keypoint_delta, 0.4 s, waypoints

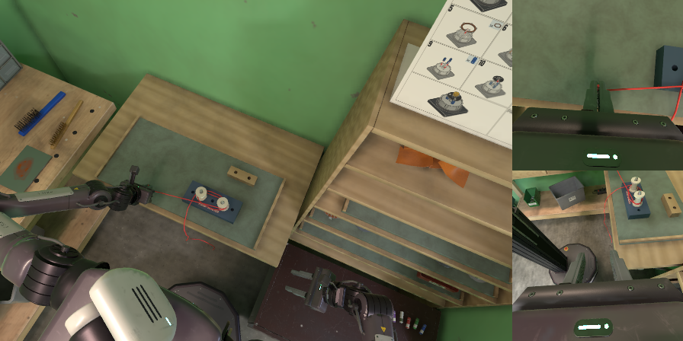R 199 1055 110, -71 64 30, 40 1 92, 41. L -311 1210 459, 19 84 50, 94 0 -35, 2. Base. Camera 1282, 7 91 41, 100 -8 0

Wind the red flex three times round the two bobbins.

R500500500 L467498571490497511497497506 B500500500
